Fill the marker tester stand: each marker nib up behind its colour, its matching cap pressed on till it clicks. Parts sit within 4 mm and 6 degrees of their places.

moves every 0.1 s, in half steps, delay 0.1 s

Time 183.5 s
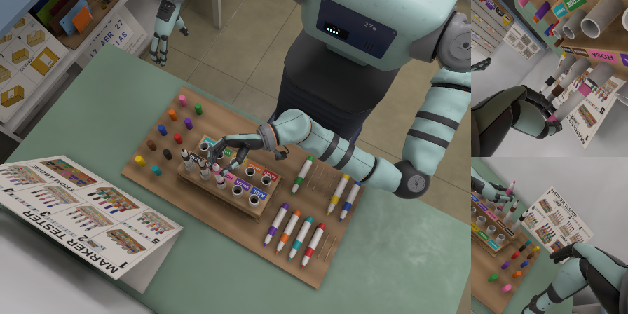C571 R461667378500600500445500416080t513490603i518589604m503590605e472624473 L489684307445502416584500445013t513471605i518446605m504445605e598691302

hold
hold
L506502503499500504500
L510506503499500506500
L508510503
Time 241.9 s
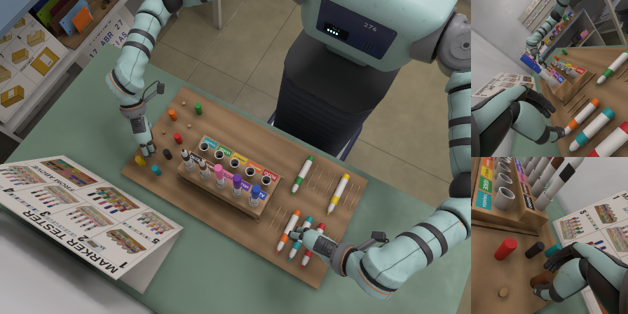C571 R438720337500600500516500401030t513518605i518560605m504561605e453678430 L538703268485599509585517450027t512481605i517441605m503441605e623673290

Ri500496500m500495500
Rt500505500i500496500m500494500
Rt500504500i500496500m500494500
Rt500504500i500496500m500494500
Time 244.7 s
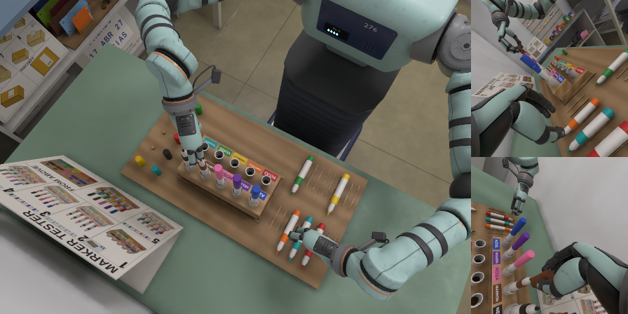C571 R478670313500600500515500401013t513526605i518552605m503551605e454653402 L538703268485599509585517450027t512481605i517441605m503441605e623673290

hold
R500498502
hold
R502498502
R501502504496500497500
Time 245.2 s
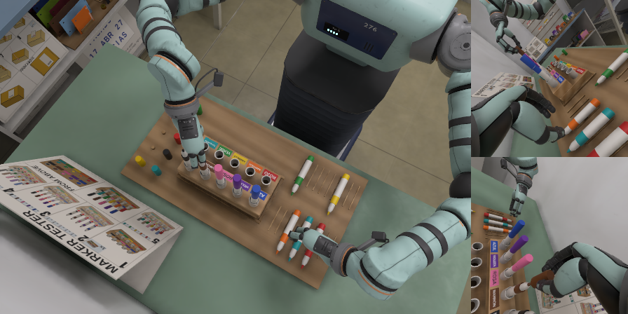C571 R478670311500600499515500401013t512526605i518552605m503552605e455653400 L538703268485599509585517450027t512481605i517441605m503441605e623673290

R499508506494500497500
R499514506
R501518504
R502524502
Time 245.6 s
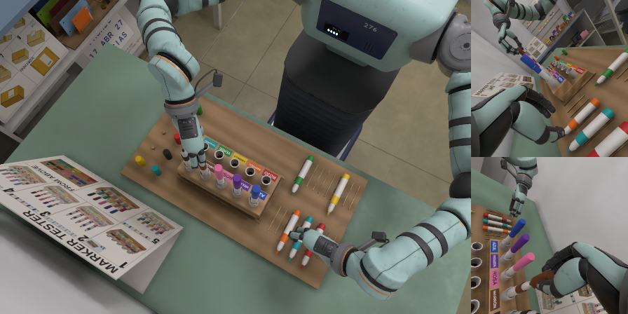C571 R478673312501600497515497401013t512526605i518552605m503552605e454655402 L538703268485599509585517450027t512481605i517441605m503441605e623673290

R502530500
R502528502
R502520502
R500510502
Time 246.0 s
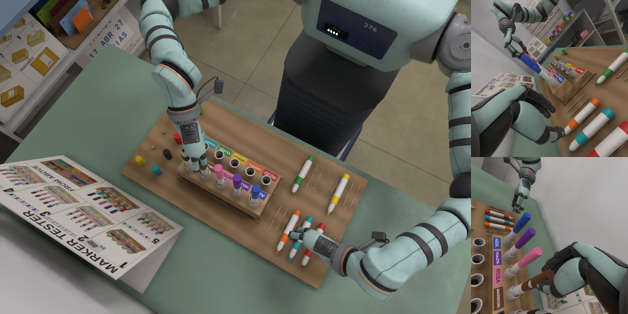C571 R478679312501600497515497401013t512526605i518552605m503552605e454659403 L538703268485599509585517450027t512481605i517441605m503441605e623673290

hold
hold
hold
R502498502t500504499i500498499m500498499
R502500502t499500500i500499500m500499500
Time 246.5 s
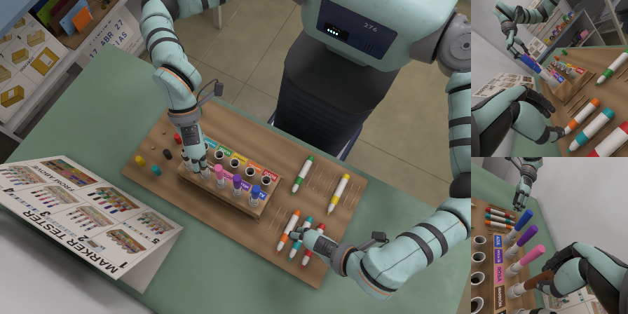C571 R478681312501600497515497401013t512526605i518552605m503552605e454660403 L538703268485599509585517450027t512481605i517441605m503441605e623673290

Rt500499500i500501500m500501500
R502496502t500498500i500502500m500502500
R502490502t500498500i500503500m500503500
R501480504t500497500i500503500m500503500
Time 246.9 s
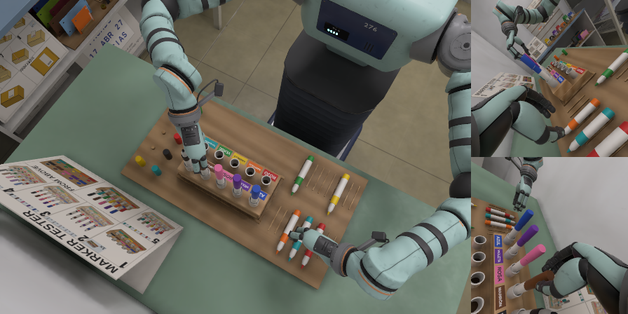C571 R478681312501600497515497401016t512524605i518553605m503553606e454660403 L538703268485599509585517450027t512481605i517441605m503441605e623673290

R498464516t500494500i500507500m500507500
R491456533t501495500
R482472556
R471496573502500500500
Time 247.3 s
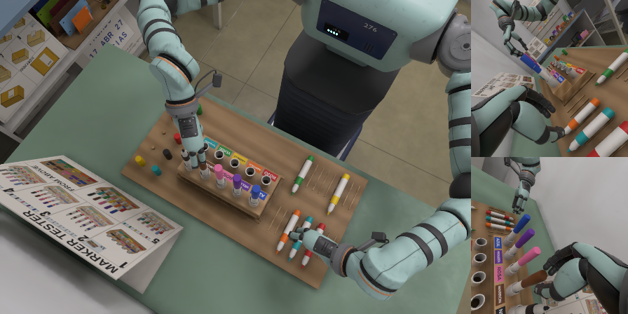C571 R477675315501600497515497401027t512519605i518559605m503559605e453656406 L538703268485598509585517450027t512481605i517441605m503441605e623673290

R460524577
R455548570502498500500e493526576
R451566555e499536563
R450578537504498501500
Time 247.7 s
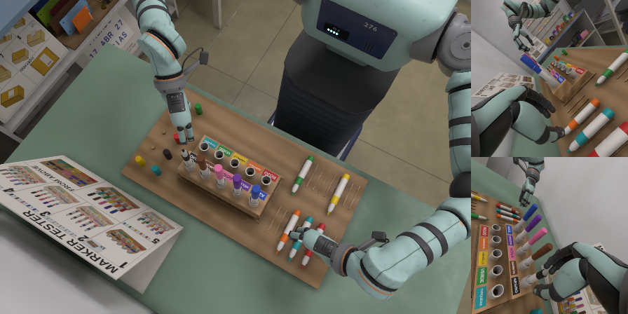C571 R469680331500600497515497401030t513518605i518560605m503561606e450658423 L538703269485598509585517450027t512481605i517441605m503441605e623673290

R449586517
R449586501
R453582487502500500500
R459574480
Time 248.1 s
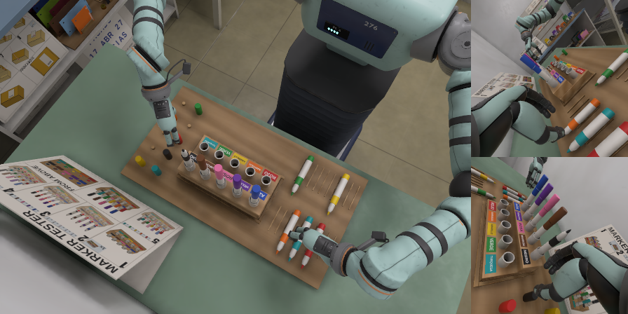C571 R457698335500600499516499401030t513518605i518560605m503561606e450667430 L538703269485599509585517450027t512481605i517441605m503441605e623673291

R470556481
R484534485
R493512491
R500500498500500502500
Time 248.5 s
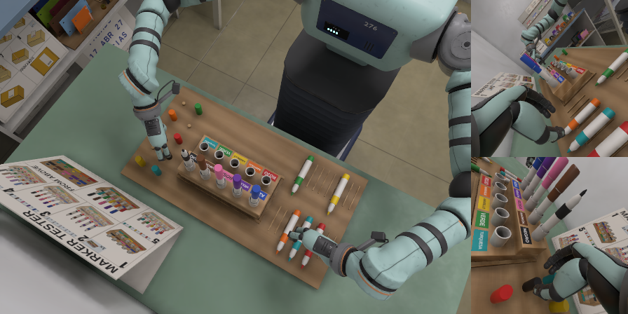C571 R450712331501600500516500401030t513518605i518560605m503561606e452674426 L538703268485599509585517450027t512481605i517441605m503441605e623673291

hold
hold
R502506502
R502518502
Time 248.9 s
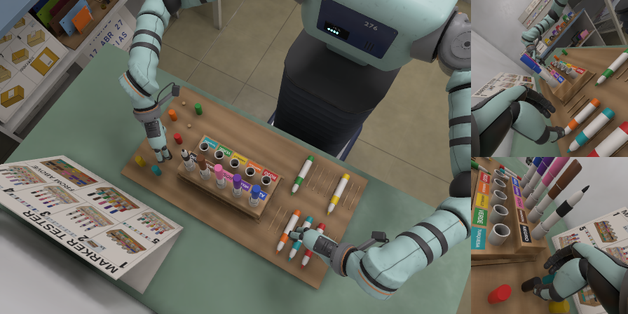C571 R450712330500600500516500401030t513518605i518560605m503561606e452675426 L538703269485599509585517450027t512481605i517441605m503441605e623673291

R500526500
R502530500
R504524503
R502514502
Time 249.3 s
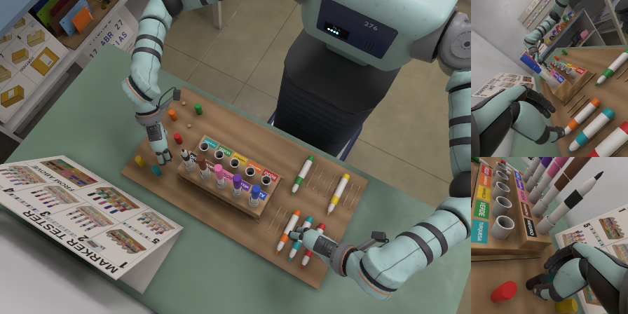C571 R450718330500600500516500401030t513518605i518560605m503561606e453678426 L538703268485599509585517450027t512481605i517441605m503441605e623673291

R502506502
hold
hold
R502496500
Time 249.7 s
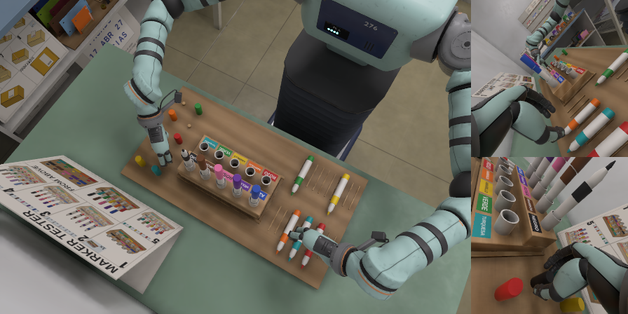C571 R450720330500600500516500401030t513518605i518560605m503561606e453679426 L538703269485599509585517450027t512481605i517441605m503441605e623673291

Rt500505500i500498501m500497500
Rt500507500i500496501m500494500
Rt500507500i500495500
Rt500506500i500493500m500494500
Rt500505500i500493500m500494500
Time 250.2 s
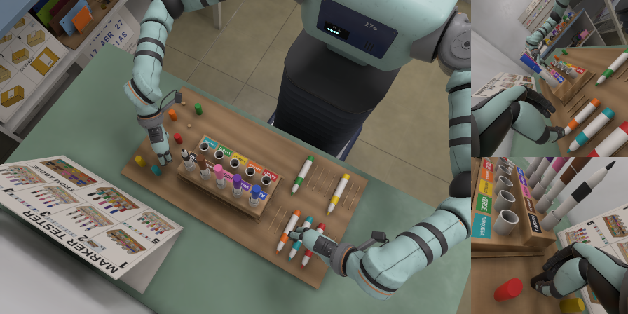C571 R450720330500600500516500401018t513524605i518556606m503555606e453679426 L538703269485599509585517450027t512481605i517441605m503441605e623673291

Rt500505500i500493500m500494500
Rt500501499i500494499m501499499
Rt500507498i500496499m501498499
R502496502t501510497i499496498
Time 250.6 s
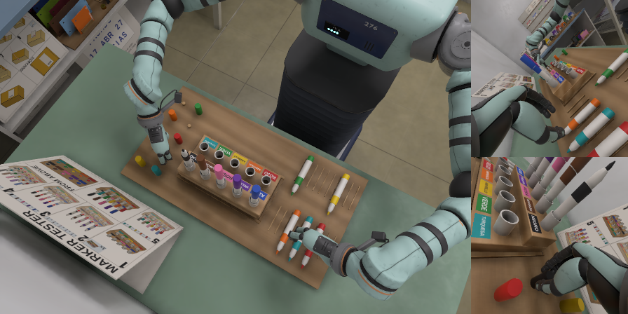C571 R450720330500600500516500401014t513525605i518551606m503552606e453679426 L538703269485599509585517450027t512481605i517441605m503441605e623673291

R502488502m500498499
R502474500t501507498i500497499
R506450501
R512426502i500496499
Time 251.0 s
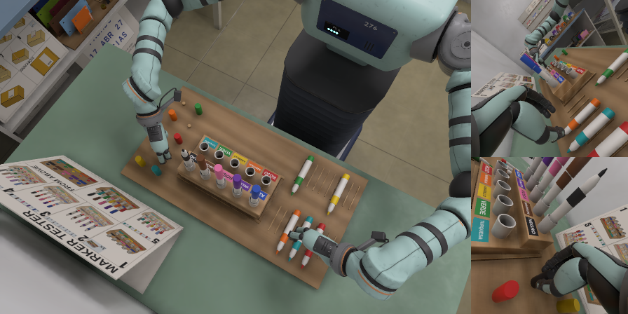C571 R450717330500600500516500401013t513527605i518552606m503553606e453678426 L538703269485599509585517450027t512481605i517441605m503441605e623673291

R518410501
R522402499m500497499
R527400494t500507498i499495498
R532400491500502500500t500508498m500496499
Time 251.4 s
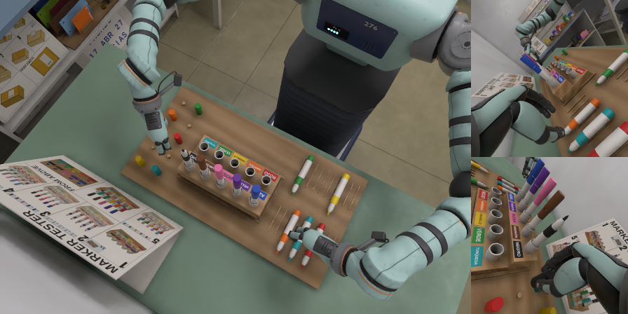C571 R454697330500600500516500401013t513527605i518552606m503553606e451668425 L538703269485599509585517450027t512481605i517441605m503441605e623673291

R537402485t500507498m500497499
R540408478t500506498i500496499
R543422466t500506499i500497499
R543438458
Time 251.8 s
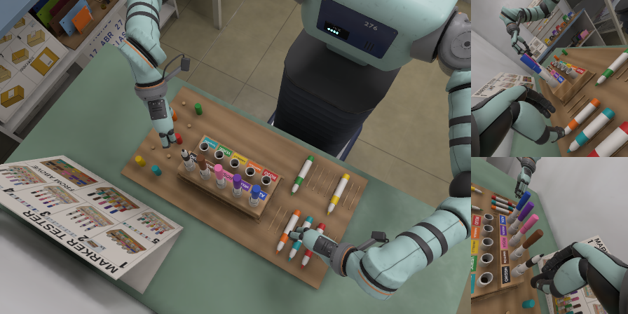C571 R462677326500600500515500401013t513526605i518551605m503552606e450658419 L538703269485599509585517450027t512481605i517441605m503441605e623673291

R534460461
R523478471
R512490488
R504494499
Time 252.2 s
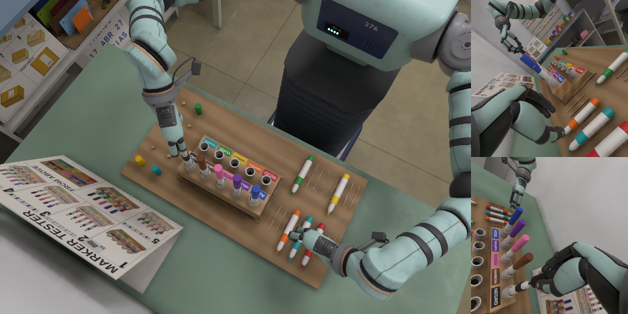C571 R468670318500600500515500401013t513526605i518551605m503552606e452653408 L538703268485599509585517450027t512481605i517441605m503441605e623673291

hold
hold
hold
hold
R501504504497500504500
